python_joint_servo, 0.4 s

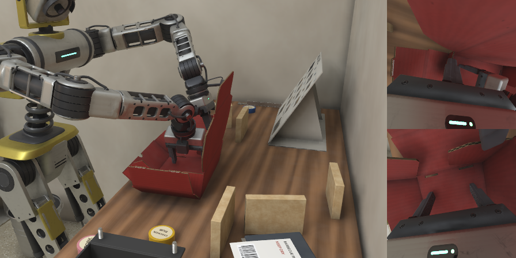R joints 83 18 -100 74 104 -57 -45, 494 16 18, -3 42 -91, 100 9 0, 84. L joints 103 24 -115 91 82 -57 77, 546 79 88, 38 -8 -92, 8 -99 11, 0. Torso joints 424. Base. Camera 869 -1007 515, -31 89 -34, 94 33 0
right.servo_j([1.441, 0.313, -1.750, 1.299, 1.815, -0.999, -0.778])
right.gripper.move(0.084)
left.servo_j([1.799, 0.417, -2.015, 1.580, 1.430, -0.996, 1.341])
left.gripper.move(0.000)
torso.move(0.424)
base.move(0.000, 0.000, 0.000)

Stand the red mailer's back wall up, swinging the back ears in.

right.servo_j([1.425, 0.303, -1.761, 1.286, 1.805, -0.987, -0.782])
left.servo_j([1.779, 0.413, -2.025, 1.579, 1.424, -0.990, 1.346])
torso.move(0.423)
